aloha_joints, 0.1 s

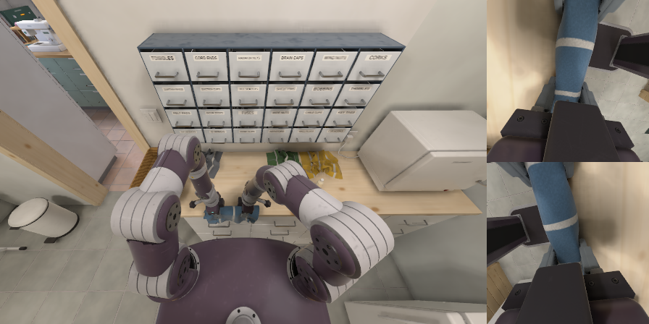R joints -28 11 85 63 29 19 -89, 338 -3 20, -1 17 -98, 100 0 -1, 43. L joints -7 27 51 100 85 8 -167, 333 122 22, -1 -14 -99, -100 -1 1, 46. Torso joints 802. Base. Head 0 52. Camera 18 0 822, 62 0 -78, 0 -100 0
[-0.127, 0.477, 0.898, 1.745, 1.489, 0.146, -2.922, 0.49, -0.486, 0.196, 1.475, 1.102, 0.506, 0.330, -1.558, 0.46, 0.802, 0.000, 0.000, 0.000, -0.001, 0.899]

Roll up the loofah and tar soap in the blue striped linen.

[-0.131, 0.465, 0.873, 1.780, 1.477, 0.146, -2.906, 0.46, -0.489, 0.170, 1.466, 1.131, 0.493, 0.333, -1.543, 0.43, 0.802, 0.000, 0.000, 0.000, 0.002, 0.899]
